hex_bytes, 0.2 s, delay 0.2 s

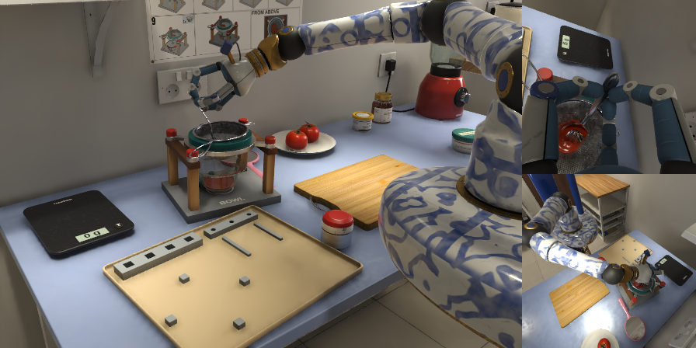R -144 293 1018, -84 47 -27, -30 0 95, 8, tips 0 -16 132, 5 5 132, -10 6 131. Base. Camera 526, 1 42 91, 100 -1 0

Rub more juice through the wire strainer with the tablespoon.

8407FF859800800800FFF800800800800800800800800800800800800
